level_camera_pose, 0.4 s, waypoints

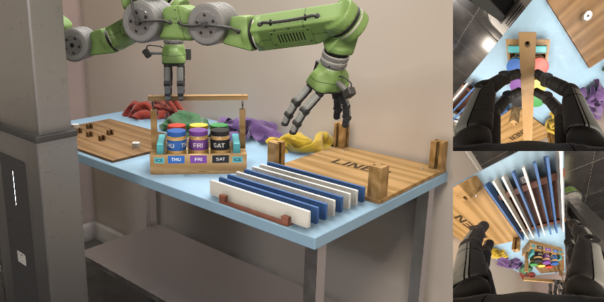R 210 311 1347, -16 94 31, -89 0 -46, 126, tips 18 -74 147, 18 74 147, -18 74 147, -18 -74 147. L -151 312 1703, 0 100 0, -2 0 100, 17, tips 18 14 146, 18 -19 146, -18 -18 146, -18 15 146. Base. Camera 532, 0 27 96, 100 0 0
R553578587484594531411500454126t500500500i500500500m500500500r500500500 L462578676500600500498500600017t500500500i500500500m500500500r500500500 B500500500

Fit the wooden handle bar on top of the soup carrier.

R552578587 L462580676500600500498500600002t500482492i500526488m500527488r500476489
